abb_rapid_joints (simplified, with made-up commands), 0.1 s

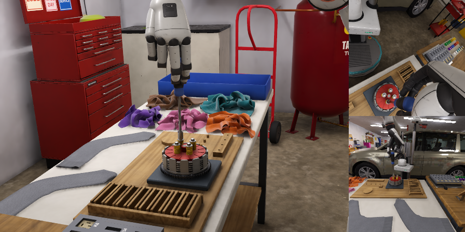R joints -11 35 48 -34 133 -169, 648 137 303, 23 -24 -94, -65 69 -33, 33, tips 21 39 177, 34 93 178, 9 94 178, -14 57 93, -30 56 84. Torso joints 453. Base. Camera 11 933 506, 61 -74 -30, -78 -63 -4
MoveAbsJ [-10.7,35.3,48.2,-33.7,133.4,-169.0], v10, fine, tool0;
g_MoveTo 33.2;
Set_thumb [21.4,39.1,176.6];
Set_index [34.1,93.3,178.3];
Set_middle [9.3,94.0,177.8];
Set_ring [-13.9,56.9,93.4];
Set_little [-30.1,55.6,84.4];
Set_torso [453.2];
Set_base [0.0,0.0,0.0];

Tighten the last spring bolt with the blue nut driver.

MoveAbsJ [-10.8,35.3,48.1,-33.8,133.4,-168.9], v10, fine, tool0;
g_MoveTo 23.8;
Set_thumb [21.4,44.1,176.6];
Set_index [34.1,87.3,178.3];
Set_middle [9.3,89.0,177.8];
Set_ring [-13.9,57.0,92.9];
Set_little [-29.8,55.6,84.5];
Set_base [0.0,-0.1,0.0];
